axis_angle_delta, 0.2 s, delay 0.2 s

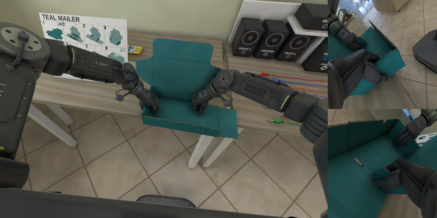R 530 -118 816, 1 -14 -99, -3 99 -14, 0, tips 15 33 104, 18 44 105, 3 42 103, -10 39 101, -21 41 91. L 496 110 828, -6 7 -100, 11 99 7, 23, tips 12 -25 104, 17 -60 106, 3 -60 105, -10 -60 102, -23 -69 92. Base. Head 5 55. Camera 122 7 1397, 56 5 -82, 9 -100 0

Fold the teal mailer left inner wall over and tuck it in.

right position: -0.1 -0.2 -1.0; rotation: -0.22 0.96 -0.16 1.3; thumb: 0.0 2.1 -0.9; index: -0.1 -1.1 -0.5; middle: 0.0 -0.2 -0.1; ring: 0.1 -0.1 0.0; little: -0.2 0.0 0.0
left position: 0.2 0.3 -0.1; rotation: -0.91 0.41 -0.06 1.2; gripper: 0.6; thumb: 0.3 -2.4 -0.9; index: -0.1 1.6 -0.4; middle: 0.0 0.8 -0.2; ring: 0.0 0.3 -0.1; little: 0.0 0.2 0.0
base: 0.0 0.0 0.0
